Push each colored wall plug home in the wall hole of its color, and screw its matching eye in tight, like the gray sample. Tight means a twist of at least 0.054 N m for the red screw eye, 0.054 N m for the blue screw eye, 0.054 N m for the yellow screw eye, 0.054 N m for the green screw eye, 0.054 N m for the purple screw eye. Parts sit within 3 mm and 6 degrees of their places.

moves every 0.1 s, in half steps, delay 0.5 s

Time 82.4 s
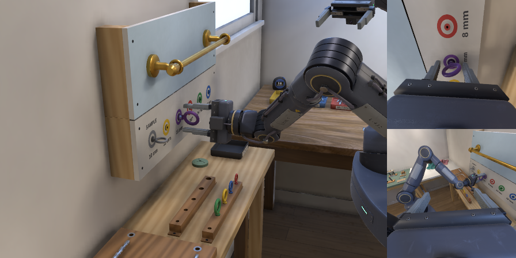C522 R599551561440535428424502564110e704564592 L490607535407501536502600501055e563559454

L502498498606500462460e472596462
L502498498600500464460
L502498498565500476500
hold
L504498500504500500460
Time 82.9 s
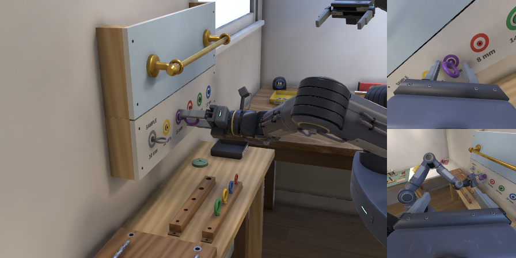C522 R599551561440535428424502564110e704564592 L490607535407501536530558576055e556573444

L502500500500500500472
hold
hold
hold
hold
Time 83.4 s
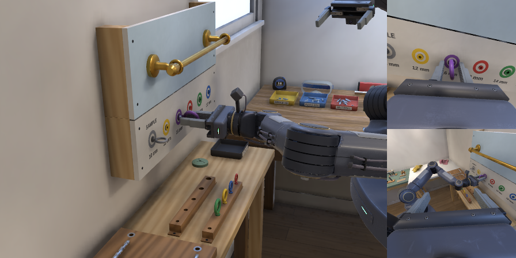C522 R599551561440535428424502564110e704564592 L490607535407500536536489593028e552590438

L502500498457500517500
L502500500414500533500
L502500500394500540500
L502500500392500541500
L502500500396500540500
L502500500392500541500
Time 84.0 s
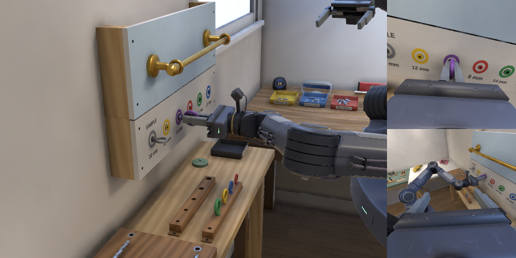C522 R599551561440535428424502564110e704564592 L490607535407500536536502593009e552587438

L502500500392500541500
L502500500392500541500
L502500500394500540500
L502500500392500541500
L502500500394500540500
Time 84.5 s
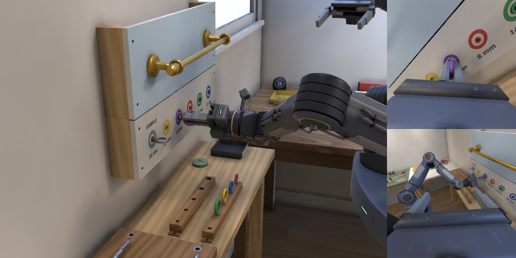C522 R599551561440535428424502564110e704564592 L490607535407500536521581554009e558569446

L502500500396500538500
L502500500392500541500
L502500500394500540500
L502500500394500540500
L502500500396500540500
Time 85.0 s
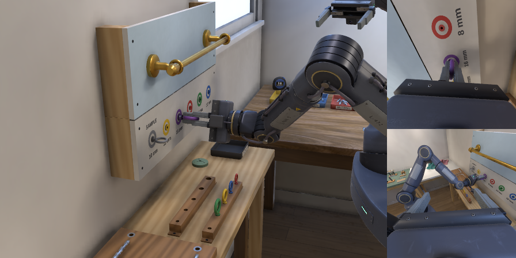C522 R599551561440535428424502564110e704564592 L490607535407500536482586453009e568553462

L502500500392500541500
L502500500392500541500
L502500500396500540500
L502500500396500540500
L500500500392500541500
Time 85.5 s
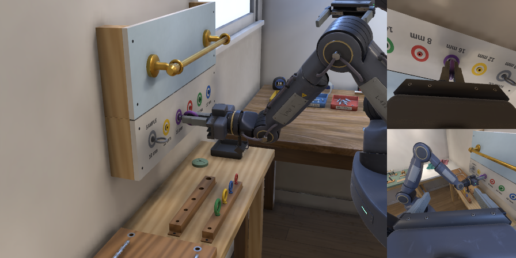C522 R599551561440535428424502564110e704564592 L490607535407500536464510407009e575547473

L500500500394500540500
L502500500392500543500
L502500500394500540500
L500500500394500540500
L500500500394500540500
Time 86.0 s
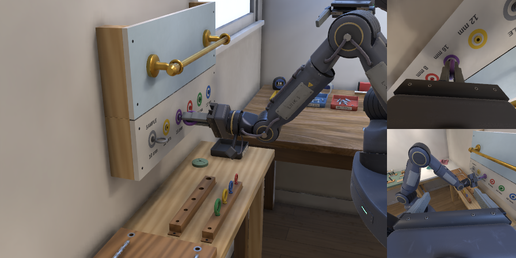C522 R599551561440535428424502564110e704564592 L490607535407500536479419446009e585545488

L500500500392500543500
L502500500396500540540
L502500500396500540540
L502500500410502536540
L502500500480500507540
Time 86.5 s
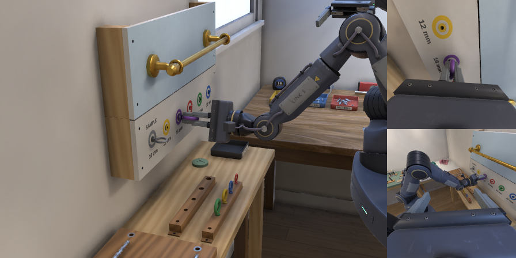C522 R599551561440535428424502564110e704564592 L490607535407500536515409540009e597549507

L502500500561500476540
L500500496602500462531
L500500496606500460500
L500498498606500460500
L500498498608500459500
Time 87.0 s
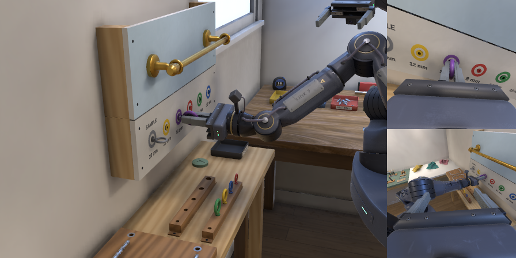C522 R599551561440535428424502564110e704564592 L490607535407500536536480591017e609564526

L500500498606500460500
L502500498608502457500
L502498498606502460500
L502498498606500460500
L502498498608500459500
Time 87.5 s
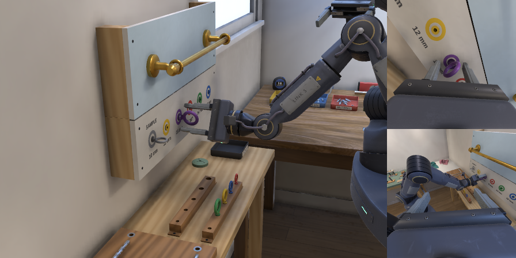C522 R599551561440535428424502564110e704564592 L490607535406500535514408537055e600552511

L500498498608502459500
L500500498606502460500
L502500498606502460500
L502498498606500460500
L502498498604500460500
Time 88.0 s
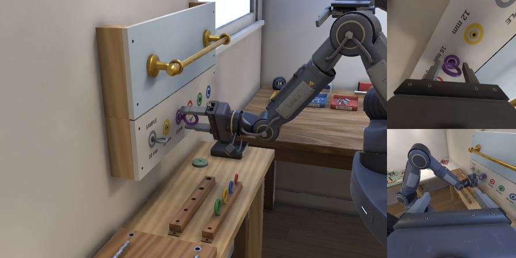C522 R599551561440535428424502564110e704564592 L490607535406500535476427436055e585545488

L502498498604500460500
L502500498608502459500
L502500498606502460500
L502500498604500460500
L502498498604500460500
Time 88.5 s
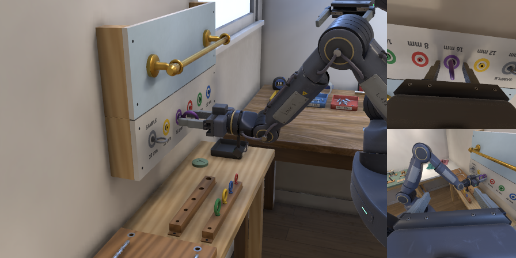C522 R599551561440535428424502564110e704564592 L490607535406500535465512407055e577547476

L500498498606500462500
L500498498608500459500
L502500498608500459500
L502498498606500462500
L502500498608500459500
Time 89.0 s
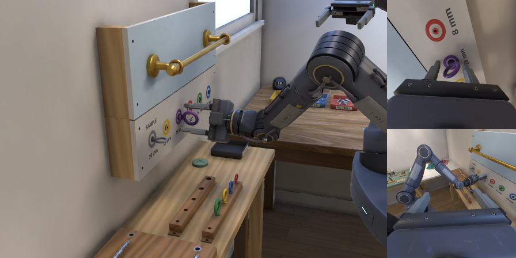C522 R599551561440535428424502564110e704564592 L490607535407501536487592462055e568553462

L502498498606500462500
L502498498608500459460e469588458
L502498500604502462460
L500498498600500464460
L502498498565500476460
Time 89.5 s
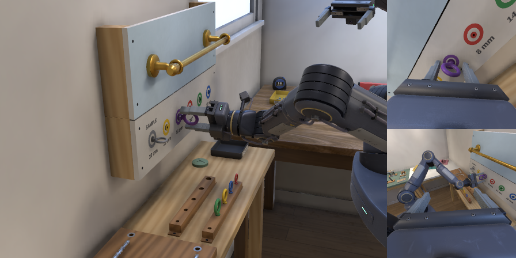C522 R599551561440535428424502564110e704564592 L490607535407500536522580556055e559566449

L502498498523500491462
hold
hold
L502498498500500502500
hold
